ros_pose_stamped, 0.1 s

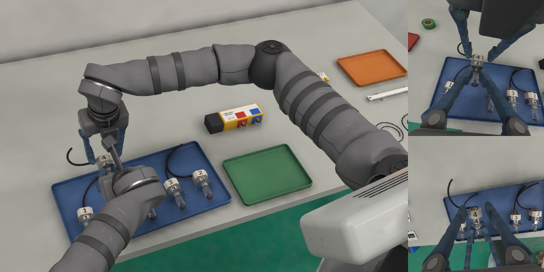R 645 -241 122, 13 -9 -99, -56 -83 0, 46. L 596 -203 115, 62 -41 -67, -56 -83 -1, 15. Camera 114 359 1056, 29 -61 -74, -86 -50 8
right_pose: {position: {x: 0.6452, y: -0.2413, z: 0.1215}, orientation: {x: 0.953, y: -0.294, z: 0.075, w: 0.023}}
right_gripper: {position: 0.0459}
left_pose: {position: {x: 0.5962, y: -0.2029, z: 0.1154}, orientation: {x: 0.873, y: -0.268, z: 0.390, w: 0.117}}
left_gripper: {position: 0.0148}

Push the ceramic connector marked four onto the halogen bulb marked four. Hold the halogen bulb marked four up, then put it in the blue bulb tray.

right_pose: {position: {x: 0.6587, y: -0.2991, z: 0.1535}, orientation: {x: 0.951, y: -0.298, z: 0.075, w: 0.023}}
left_pose: {position: {x: 0.5705, y: -0.1854, z: 0.1094}, orientation: {x: 0.873, y: -0.269, z: 0.391, w: 0.116}}
left_gripper: {position: 0.0000}
